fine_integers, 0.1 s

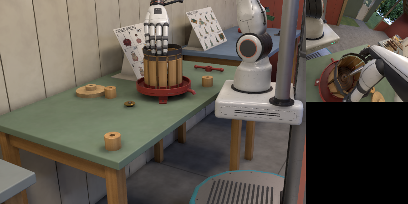R 459 -38 973, -2 0 -100, -28 96 1, 136, tips 22 -30 167, 30 164 168, 6 164 170, -18 157 169, -40 153 142. Base. Camera -25 1487 1302, 31 -89 -34, -95 -32 -3
45921,-3820,97336,4495,-30925,-87,13630,2189,-2955,16701,3033,16420,16833,598,16366,16960,-1795,15725,16883,-3998,15271,14214,0,0,0

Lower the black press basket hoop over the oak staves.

45924,-3866,96874,4496,-30938,-68,13630,1892,-2433,16800,2994,15295,17290,604,15973,17055,-1705,15154,17069,-3993,15293,14251,-6,-4,0
